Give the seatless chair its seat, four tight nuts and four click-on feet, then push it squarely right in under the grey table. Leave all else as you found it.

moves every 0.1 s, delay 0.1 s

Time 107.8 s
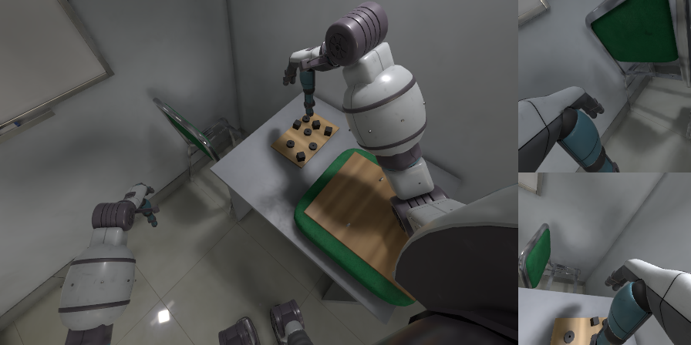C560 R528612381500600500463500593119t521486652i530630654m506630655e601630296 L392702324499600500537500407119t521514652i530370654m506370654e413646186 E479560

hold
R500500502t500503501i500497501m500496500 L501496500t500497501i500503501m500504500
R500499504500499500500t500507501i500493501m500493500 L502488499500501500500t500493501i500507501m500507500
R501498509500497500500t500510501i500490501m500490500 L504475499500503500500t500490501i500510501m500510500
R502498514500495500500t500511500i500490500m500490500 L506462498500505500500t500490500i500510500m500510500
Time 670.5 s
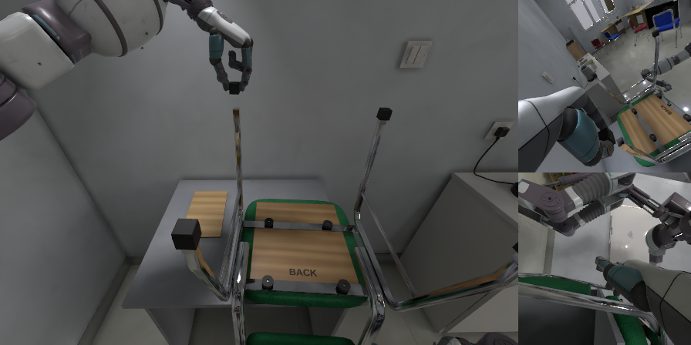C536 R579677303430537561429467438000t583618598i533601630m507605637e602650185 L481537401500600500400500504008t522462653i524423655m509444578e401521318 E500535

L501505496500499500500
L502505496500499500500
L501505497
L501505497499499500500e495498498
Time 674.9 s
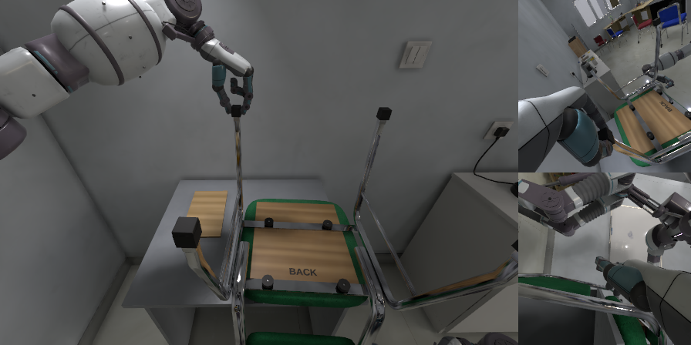C536 R579676303430537561429467438000t583618598i533601630m507605637e602650186 L482552399501600501400501500007t520461652i525423654m509444578e394530317 E500535

L500501502499500501500
L500503501500500500500
hold
L500503501
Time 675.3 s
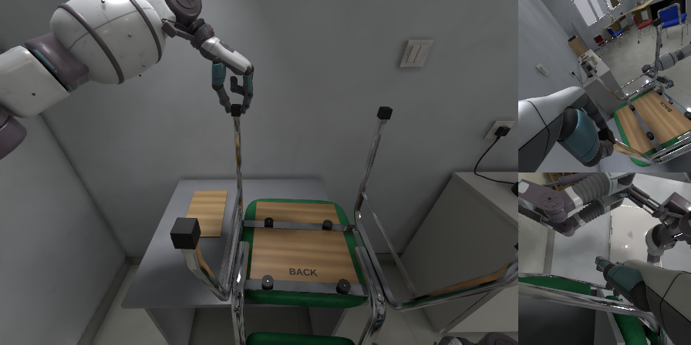C536 R579676303430537561429467438000t583618598i533601630m507605637e602649185 L482551398501600500400501500007t521461652i525424655m509444578e394530316 E500535

hold
L500502500
L500500500
hold
L500499500
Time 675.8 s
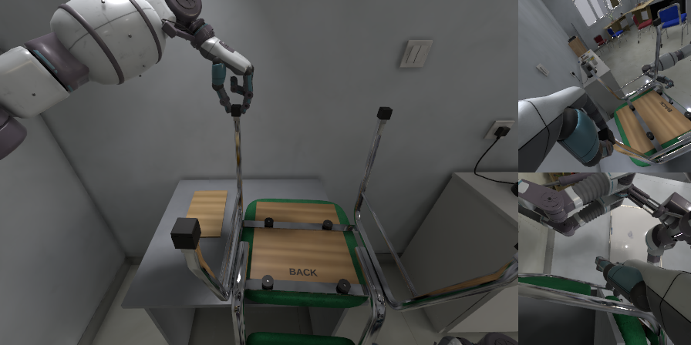C536 R579676302430537561429467438000t583618598i533601630m507605637e602649185 L482551398501600500400501500008t521462652i525424655m509444578e394530316 E500535

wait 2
Lt502478493i502522492
Lt500498500i500502500
Lt500501500i501500500
L500500501i501500500
Lt501500499i501500499
Li500500499
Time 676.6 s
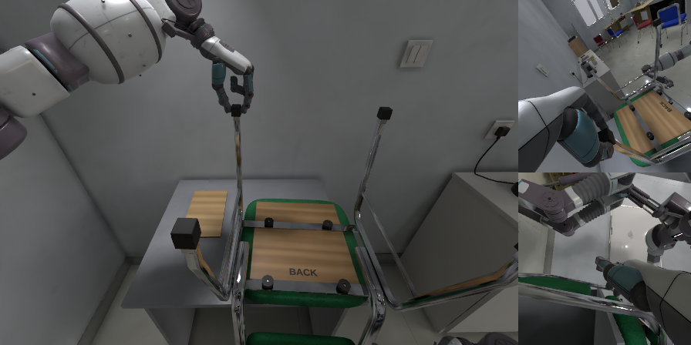C536 R579676303430537561429467438000t583618598i533601630m507605637e602649185 L482551398501600500400501500011t521464653i525422655m509444578e394530316 E500535

Lt500503500i499496500
Lt500505500i498494500m500501506
Li498494500m500502509
Lt501502501i499498500m500502509
L500497500t500503501i499497500m500500507
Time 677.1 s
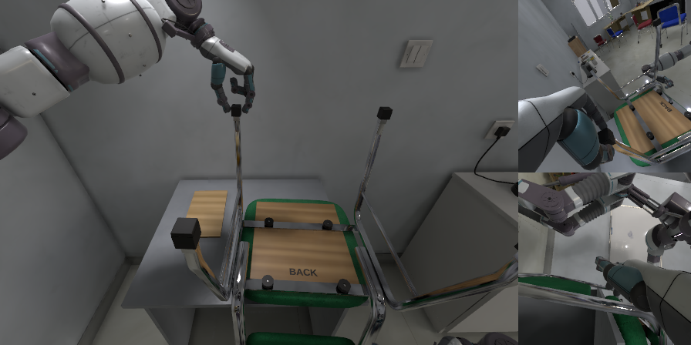C536 R579676303430537561429467438000t583618598i533601630m507605637e602649185 L482551398501600500400501500018t521469652i523416655m509445584e394530316 E500535

R500500499 L499491499t500505500i499495500m500500503
R499499498501501499500 L496487495499501498500t500508500i498492500m500500503
R499499496502502499500 L490488488498502495500t501509500i499491500m500500503
R498499496502503499500 L481498481497503490500e473512488
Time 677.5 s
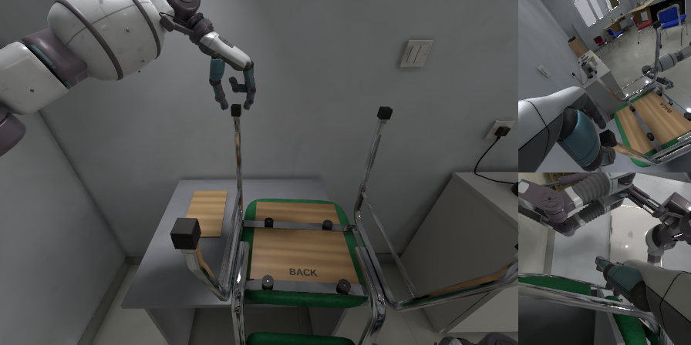C536 R579676302430537562428468438000t583618598i533601630m507605637e601649184 L481548397501600500400501501025t521474653i522410655m509446590e393529316 E500535

R497498495502503499500 L473513475495504486500
R497497496502503499500 L469528475494504482500
R498497496502503499500 L471539482494503481500
R498498496502503499500 L475549491494501481500e471551477
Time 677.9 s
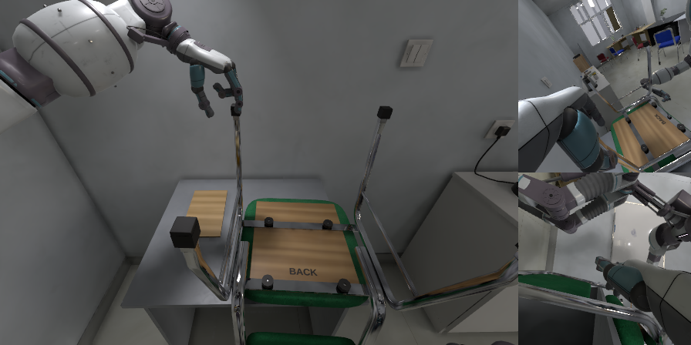C536 R578675301434536565425471441000t583618598i533601630m507605637e599649180 L473551388519598494402520505035t522480653i521404655m509446593e380539309 E500535

R499499495502503499500 L479556499494499481500e479550479
R499499496502503499500 L481559503495498481500e485550481
R498499495502503499500 L483562503494499481500e492552483
R498498496503503498500 L488560501494499481500e498550486
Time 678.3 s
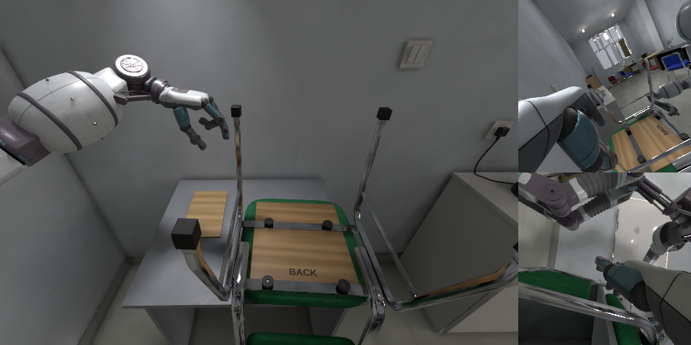C536 R578675299437536569422473443000t583618598i533601630m507605637e596649176 L464573386545589488411545503035t522480653i521404655m509446593e370560300 E500535

R498498496503503498500 L497557497493500482500e504549487
R498498496502502499500 L506555493492500482500e512553489
R499498495502502500500 L513551490492501483500e521562489
R499499496502502499500 L513543490493501486500e526561489
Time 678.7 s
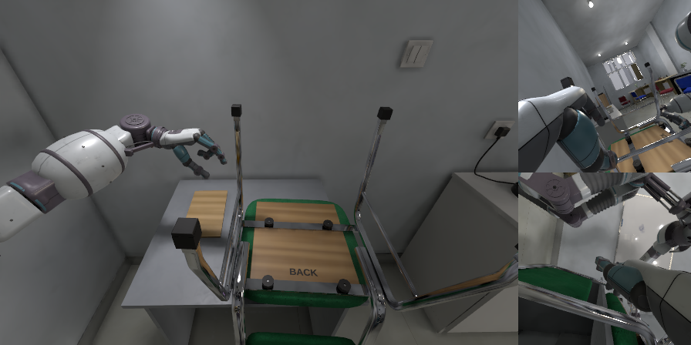C536 R577674297441535573419477445000t583618598i533601630m507605637e593649172 L464595384567572481426567497035t522480653i521404655m509446593e371581295 E500535

R499499497501502499500 L510532492495501490500e524548491
L506517496497501494500e517529495
L503508498e509513498
Le502503500
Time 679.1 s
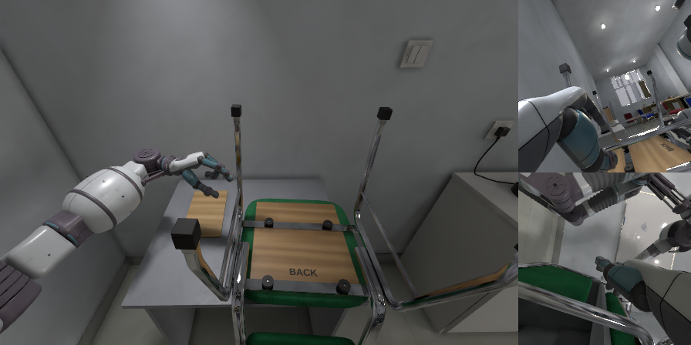C536 R577673296443534575418479447000t583618598i533601630m507605637e592649169 L468608381577559475438578492035t522480653i521404655m509446593e380601291 E500535

L500499500500500500500
hold
Lt504498500i500496500m500500501
Lt533482499i501481499m499498518
